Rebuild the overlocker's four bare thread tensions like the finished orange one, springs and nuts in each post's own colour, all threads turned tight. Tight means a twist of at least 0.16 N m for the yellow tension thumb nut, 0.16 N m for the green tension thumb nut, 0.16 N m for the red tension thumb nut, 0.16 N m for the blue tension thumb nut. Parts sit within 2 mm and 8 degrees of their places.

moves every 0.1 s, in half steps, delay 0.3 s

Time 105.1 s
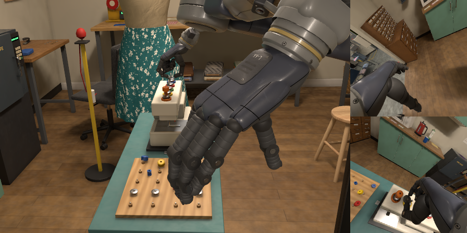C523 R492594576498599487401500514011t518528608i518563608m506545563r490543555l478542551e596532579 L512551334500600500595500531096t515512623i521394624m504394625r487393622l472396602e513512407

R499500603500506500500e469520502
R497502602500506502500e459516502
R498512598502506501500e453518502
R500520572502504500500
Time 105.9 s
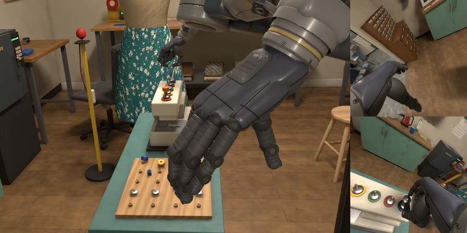C523 R490597618497599487403500523011t518528608i518563608m506545563r490543555l478542551e582541579 L512550334500600500595500531096t515512623i521394624m504394625r487393622l472396602e513511407

hold
hold
R501498498
hold
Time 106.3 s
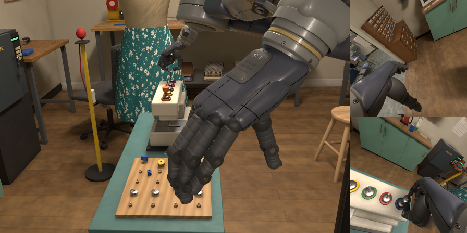C523 R490601620497599487403500523011t518528608i518563608m506545563r490543555l478542551e582543579 L512550334500600500595500531096t515512623i521394624m504394625r487393622l472396602e513511407

hold
R503496495
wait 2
Rt500510495i502489495
hold
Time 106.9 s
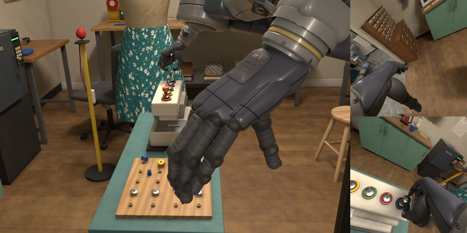C523 R491601619497599487403500523011t518528608i518563608m506545563r490543555l478542551e582543579 L512550334500600500595500531096t515512623i521394624m504394625r487393622l472396602e513511407

hold
hold
hold
R504502499
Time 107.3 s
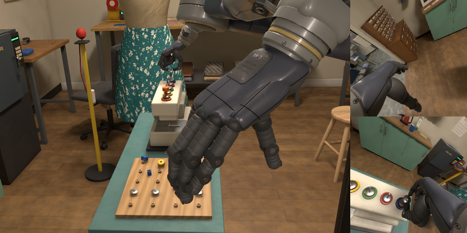C523 R490601619497599487403500523011t517528608i518563609m506545563r490543555l478542551e582543579 L512550334500600500595500531096t515512623i521394624m504394625r487393622l472396602e513511407

R504506499
R501508498
R501510498
R501510498
R501508498
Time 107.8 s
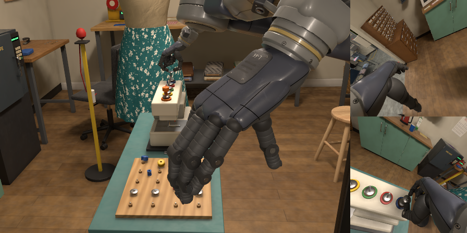C523 R491602619497599487403500523011t517528608i518563609m506545563r490543555l478542551e582544579 L512550334500600500595500531096t515512623i521394624m504394625r487393622l472396602e513511407

R501508498
R504510499
R504510499
R501508498
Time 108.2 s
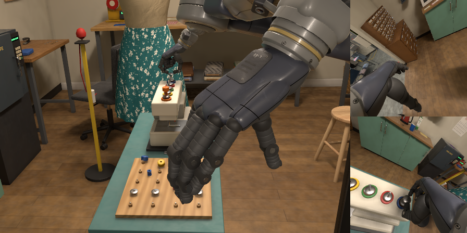C523 R491605619497599487403500523011t517528608i518563609m506545563r490543555l478542551e581545579 L512550334500600500595500531096t515512623i521394624m504394625r487393622l472396602e513511407

R501508498
R501510498
R503510497
R503508497
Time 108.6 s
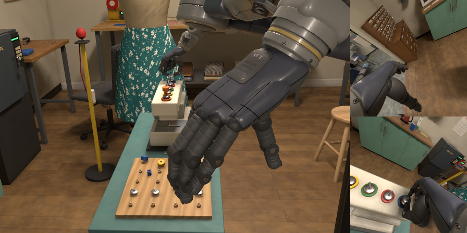C523 R491607619497599487403500523011t517528608i518563609m506545563r490543555l478542551e581547578 L512550334500600500595500531096t515512623i521394624m504394625r487393622l472396602e513511407

R502504500
hold
R501498498
hold
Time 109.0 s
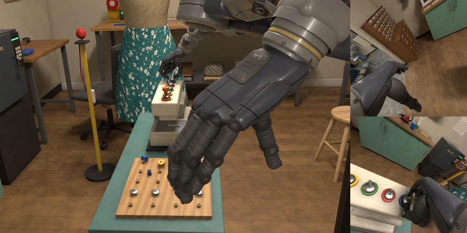C523 R491610619497599487403500523011t517528608i518563609m506545563r490543555l478542551e581548578 L512550334500600500595500531096t515512623i521394624m504394625r487393622l472396602e513511407

Rt500509496i502490495
Rt500504498i501496498
R503496497t500499500i500501500
R503492497t500498500i500502500
R502486500t500496500i500504500
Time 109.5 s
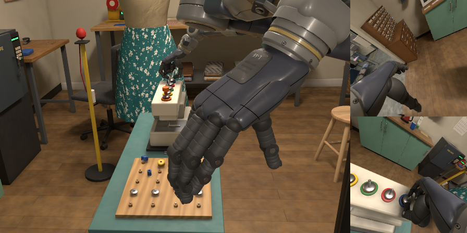C523 R491610619497599487403500523011t517528608i518563609m506545563r490543555l478542551e581548578 L512550334500600500595500531096t515512623i521394624m504394625r487393622l472396602e513511407

R502476500t499492500i499509500m500499503r500498502l500499502e499480504
R501464498t499493500i498510499m500498507r500499504l501498503
R501448489i499507499m500498507r500498507l501498506
R498438478t500499499m500500507l500500504
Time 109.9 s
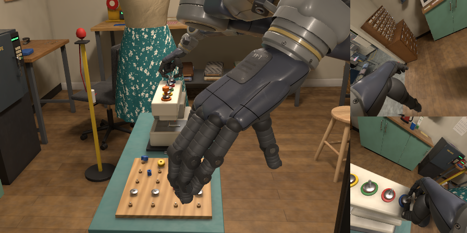C523 R491608619497599487403500523015t517525608i518566609m506545563r490543556l478542551e581546578 L512550334500600500595500531096t515512623i521394624m504394625r487393622l472396602e513511407

R491448447m500500505r500500504l500500503
R484470413500496500500r500500502l500500502e525474502
R480486396500494500500i500499500r500500502e519476501
R479494394500494500500e511476501
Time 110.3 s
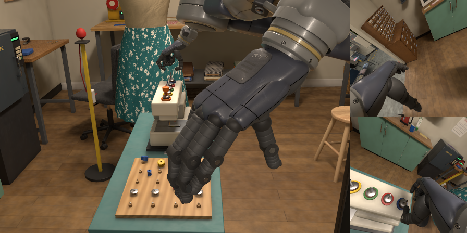C523 R490597616497599488403500523025t516519607i516574608m506543572r490541563l478540557e585540579 L512550334500600500595500531096t515512623i521394624m504394625r487393622l472396602e513511407

R479496394498494500500r500500502l501500501e502478501
R479496394498492500500r500499501
R481500393500492500500r500499501l500499501
R481506393500492500500e473486501
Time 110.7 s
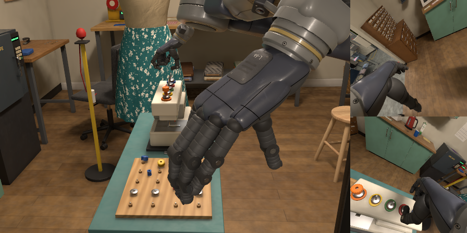C523 R484595591498599488402500519024t517520607i517574608m506543574r490541565l478540559e588534580 L512551334500600500595500531096t515512623i521394624m504394625r487393622l472396602e513512407

R479512394498492500500e465482501
R480516396500490500500
R480522396500490500500
R480528398500490500500
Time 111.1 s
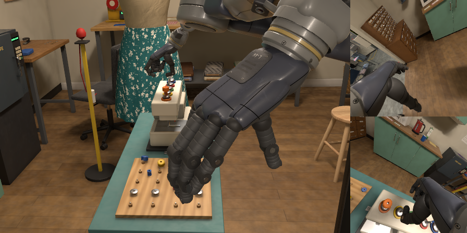C523 R480595571498599487401500514024t516520607i517574608m506543574r490540566l478539560e583531580 L512550334500600500595500531096t515512623i521394624m504394625r487393622l472396602e513511407

R481536402500490500500e445512493
R482538404500492502500e442518490
R482542404499492502500e441530486
R482548405500490500500e435536481
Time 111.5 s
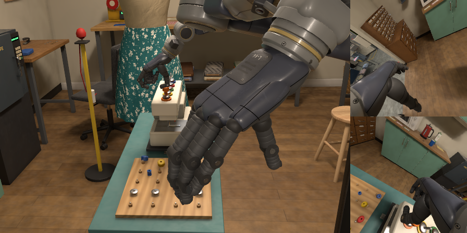C523 R475601549500599487400501506024t516520607i517574608m506543574r490540566l478539560e572532579 L512550334500600500595500531096t515512623i521394624m504394625r487393622l472396602e513511407

R483552407500490500500e436544477
R484556411500490500500
R484558413500492500500
R485560415500492502500
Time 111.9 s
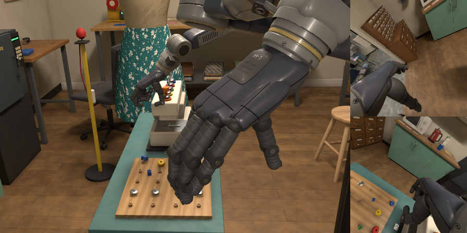C523 R471612528500599487400500499024t516520607i517574608m506543574r490540566l478539560e559539575 L512551334500600500595500531096t515512623i521394624m504394625r487393622l472396602e513511407

R485562415500492502500e447556456
R485562415500492500500
R485564417500492500500
R485564417500494502500
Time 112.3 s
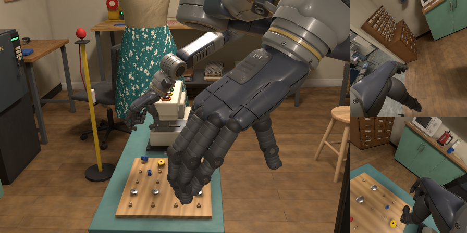C523 R467625509501599487400500492024t516520607i517574608m506543574r490540566l478539560e547552567 L512550334500600500595500531096t515512623i521394624m504394625r487393622l472396602e513511407

R486566419500494502500e459552434
R485566423e460544432
R489564439499496502500e472540439
R494558460
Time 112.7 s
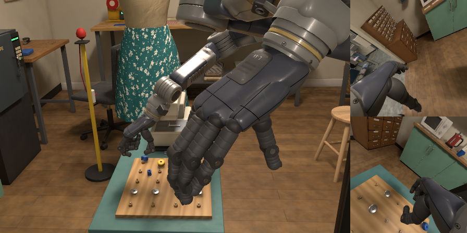C523 R462642489502599487401501486024t516520607i517574608m506543574r490540566l478539560e537564554 L512551333500600500595500531096t515512623i521394624m504394625r487393622l472396602e513511407

R498544482
R501532496500500500500
R502516501
R502504501
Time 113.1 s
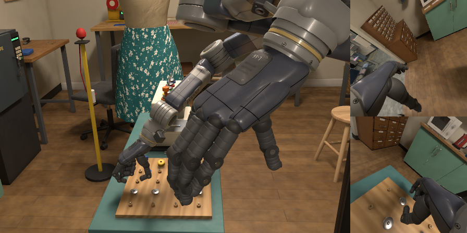C523 R460653479502599487401500484024t516520607i517574608m506543574r490540566l478539560e534571544 L512551333500600500595500531096t515512623i521394624m504394625r487393622l472396602e513511407

hold
hold
hold
hold
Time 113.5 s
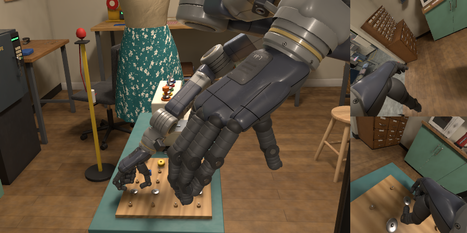C523 R460657479502599487401500484024t516520607i517574608m506543574r490540566l478539560e534572543 L512551333500600500595500531096t515512623i521394624m504394625r487393622l472396602e513511407

hold
R500500502
hold
R502498501
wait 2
R502508501t500504500i500495500
R502516501
R502512501t501504500i501495500
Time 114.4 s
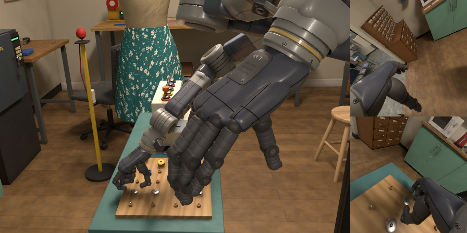C523 R460657480502599487401500484024t516520607i517574608m506543574r490540566l478539560e534572543 L512551333500600500595500531096t515512623i521394624m504394625r487393622l472396602e513511407

Rt501503500i501495500
R502500500i501495500
Rt500502500i500495500
Rt500503500i500495500
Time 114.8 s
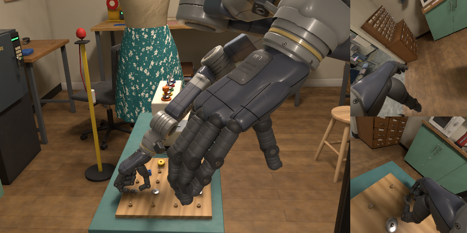C523 R460659480502599487401500484016t517524607i517567608m506543574r490540566l478539560e534573542 L512551333500600500595500531096t515512623i521394624m504394625r487393622l472396602e513511407

Rt500504500i500495500
Rt500500499i500499499
Rt500503498i501496497m500500499r500500499l501500499
R502496501m500500498r500500497l501501498
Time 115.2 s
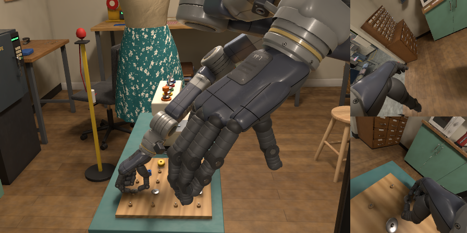C523 R460659480502599487401500484012t517526607i518563608m506543574r490540566l478539560e534573542 L512551333500600500595500531096t515512623i521394624m504394625r487393622l472396602e513511407

R502488500t501505498i501495498m500500497l501500497
R502476500i501494498m500500497r500500497
R502464501t500505498m500500497r500500497l500500498
R506452515i501492497m500500497l500501498e499472527
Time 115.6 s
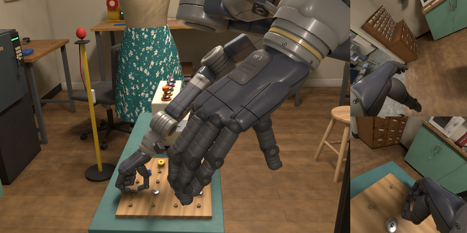C523 R460659480503599487401500484011t517527607i518563608m506543572r490540564l479539558e534573542 L512551333500600500595500531096t515512623i521394624m504394625r487393622l472396602e513511407

R508440531e504460540
R513432552t501506497i502491496m500500497r500501498l500501498e516452556
R518430570500498500500e524446564
R520434579t500508496i502490495m500501498r500501498l500501498e531440564
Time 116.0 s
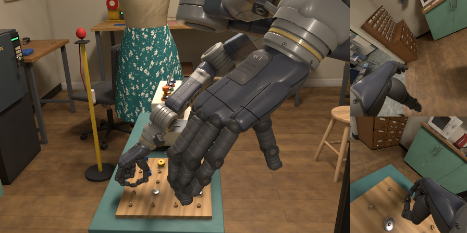C523 R461650482502599487401500484010t517528607i518563609m506543568r490540561l479540555e535568549 L512551333500600500595500531096t515512623i521394624m504394625r487393622l472396602e513511407

R521434581e534434560
R521436583i502489494m500501498r499501498l500501498e537428557
R521436583500498500500
R521436581
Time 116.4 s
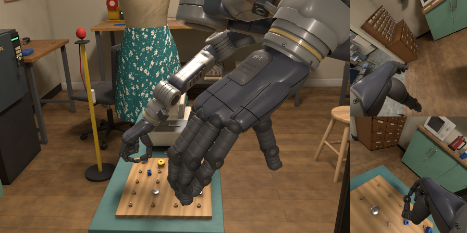C523 R464635497502599487401500484010t517528607i518563609m506544566r490541559l478541553e542555563 L512550334500600500595500531096t515512623i521394624m504394625r487393622l472396602e513511407

R521438581500498498500t501508495m500500499r500501498l500500499
R521440583500498498500
R521438583500498500500e552444526
R521440583500498500500e555462521
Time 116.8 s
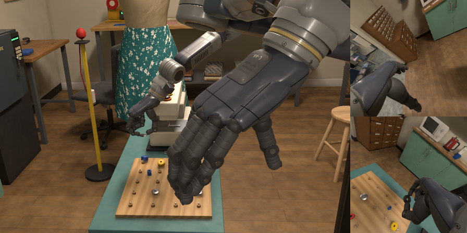C523 R468622515502599487402500483010t517528607i519563609m506545564r490542557l478542552e552540573 L512550334500600500595500531096t515512623i521394624m504394625r487393622l472396602e513511407

R522442585500496500500e558478518
R522446587
R522448587
R521450590500498498500
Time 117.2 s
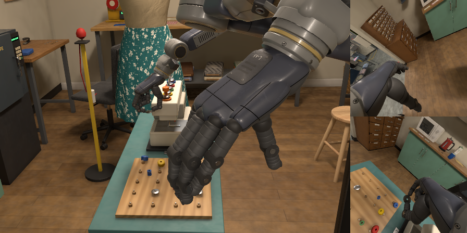C523 R473609534502599488402500481010t517528607i519563609m506545563r490542556l478542551e566531578 L512550334500600500595500531096t515512623i521394624m504394625r487393622l472396602e513511407

R523454591e540506504
R524460593500498500500e532504502
R525466597500498500500e527504501
R525476599500498500500e515512500
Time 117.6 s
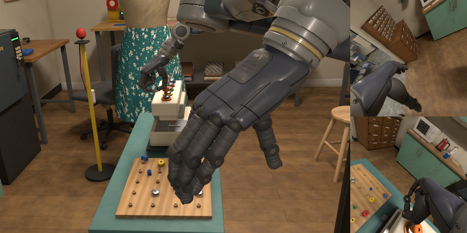C523 R477598554503599487402500480010t517528607i519563609m506545563r490542556l478542551e578532580 L512550334500600500595500531096t515512623i521394624m504394625r487393622l472396602e513511407

R523482599e508510500
R523494599500498500500e496516499
R525506601e489520499
R525514599e477518500
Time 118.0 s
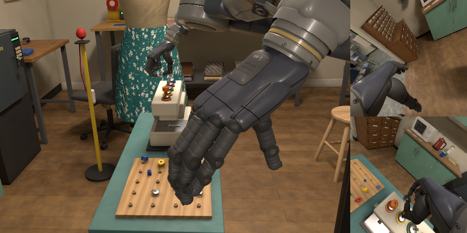C523 R483591579503599487402500479010t517528607i519563609m506545563r490542556l478542551e582534580 L512550334500600500595500531096t515512623i521394624m504394625r487393622l472396602e513511407

R524520593502498500500e470518497
R517528568e470518495
R512536538t502508495r500501500
R506532515
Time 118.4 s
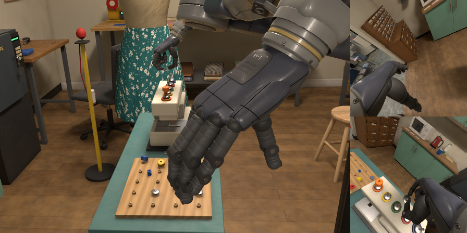C523 R487593598503599487403500478010t517528607i519563609m506545563r490542556l478542551e579538580 L512551334500600500595500531096t515512623i521394624m504394625r487393622l472396602e513512407

R502520501
R501508498
hold
hold
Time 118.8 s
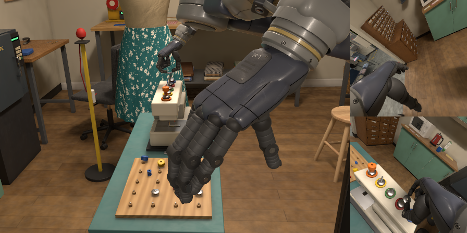C523 R489600606503599487403500477010t518528607i519563609m506545563r490543556l478542551e576542579 L512550334500600500595500531096t515512623i521394624m504394625r487393622l472396602e513511407

hold
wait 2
R503496495
hold
hold
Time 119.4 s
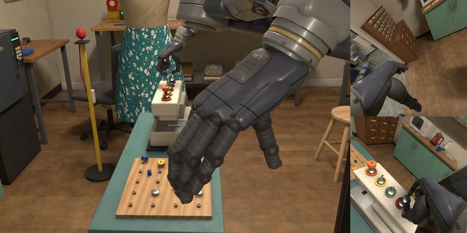C523 R489601606503599487403500477010t518528607i519563609m506545563r490543556l478542551e576542579 L512550334500600500595500531096t515512623i521394624m504394625r487393622l472396602e513511407

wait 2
R502500500
R502502500
R502506500
R504508499
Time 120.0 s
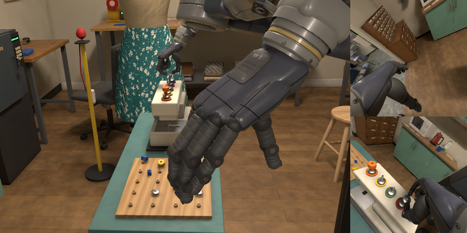C523 R489601606503599488403500477010t518528607i519563609m506545563r490543556l478542551e576542579 L512550334500600500595500531096t515512623i521394624m504394625r487393622l472396602e513511407

R503510497
R501510498
R501508498
R501508498
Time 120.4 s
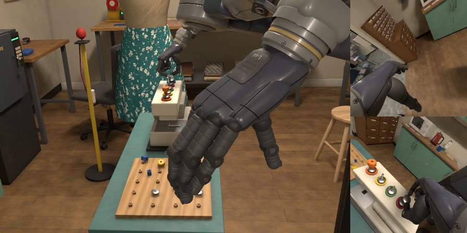C523 R489603606503599487403500477010t518528607i519563609m506545563r490543556l478542551e576543579 L512550334500600500595500531096t515512623i521394624m504394625r487393622l472396602e513511407

R501510498
R501510498
R503508497
R504508499
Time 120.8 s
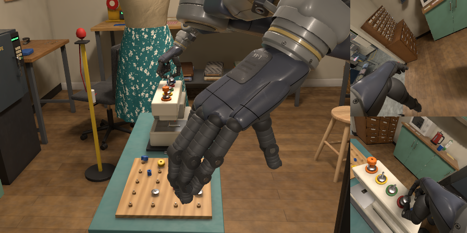C523 R489606606503599487403500477010t518528607i519563609m506545563r490543556l478542551e575545578 L512550334500600500595500531096t515512623i521394624m504394625r487393622l472396602e513511407

R504510499
R501510498
R501508498
R501504498
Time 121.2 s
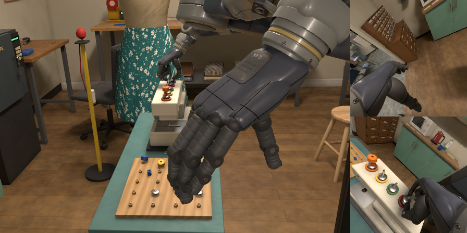C523 R489608606503599487403500477010t518528607i519563609m506545563r490543556l478542551e575546578 L512550334500600500595500531096t515512623i521394624m504394625r487393622l472396602e513511407

hold
hold
Rt502507497i500491496
R504496499t501503498i500496498
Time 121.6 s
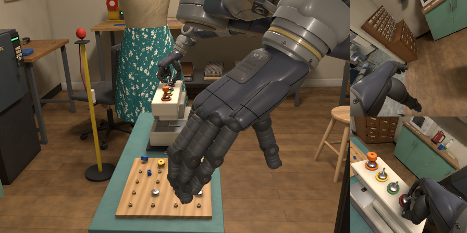C523 R489610606503599487403500477010t518528607i519563609m506545563r490543556l478542551e574547578 L512550334500600500595500531096t515512623i521394624m504394625r487393622l472396602e513511407

R504492499t500499500i501500500
R501486498t499498500i501502500
R501472498t499496501i500504500e501482504
R503460497t499493500i499509499m500499503r500499502l500499501e504472507
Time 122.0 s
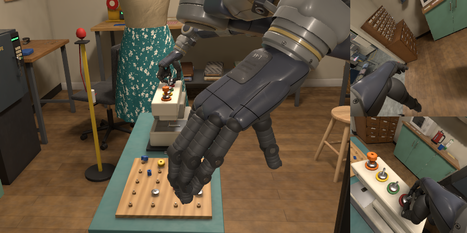C523 R489609606503599487403500477011t519528607i518563609m506545563r490543556l478542551e575547578 L512550334500600500595500531096t515512623i521394624m504394625r487393622l472396602e513511407

R505444488t499493499i499510499m500500506r500500504l500499503
R507438471i498507499m500499507r500499504
R512452441m500500506r500497504l501499506
R518474409i499500500m500500505r500498504e560484501
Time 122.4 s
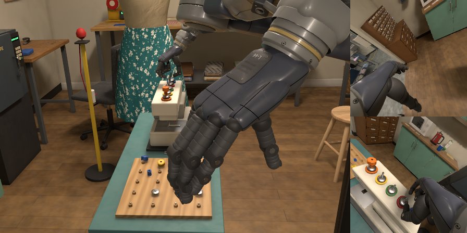C523 R489601605503599488403500477021t517521607i518571608m506544566r490542558l478541552e577542579 L512550334500600500595500531096t515512623i521394624m504394625r487393622l472396602e513511407

R520488392t500501500r500498504l500500503e558486500
R520494390r500500502l500500502e545486499
R522498389498498500500r500500502e541482498
R522498391
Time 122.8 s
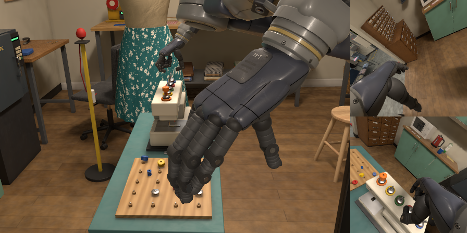C523 R492595588503599488403500477025t517519607i516574608m506544573r490540563l478540558e589537579 L512550334500600500595500531096t515512623i521394624m504394625r487393622l472396602e513511407

R522506391500498500500r500500502l501499501
R520510392500498500500e512480499
R521518394e498480500 Le498502500
R519526396498498500500e488484503
